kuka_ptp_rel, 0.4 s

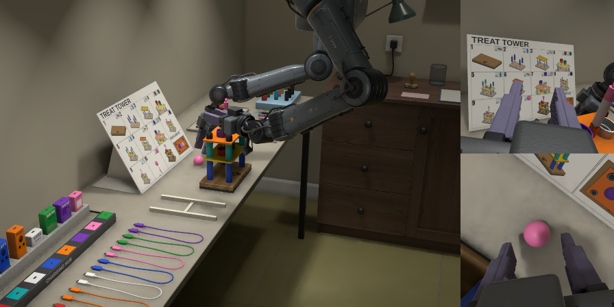R joints 0 -9 -13 75 -4 -61 -30, 451 -40 63, 24 24 -94, 71 -71 0, 56. L joints -47 26 -9 115 0 27 11, 319 202 280, 90 -43 0, -43 -90 0, 36. Torso joints 638. Base. Camera -353 2002 926, 30 -88 -37, -95 -32 0

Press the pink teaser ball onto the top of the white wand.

R: PTP_REL {A1 4.83, A2 -0.75, A3 -0.01, A4 -12.23, A5 0.49, A6 7.42, A7 0.18}
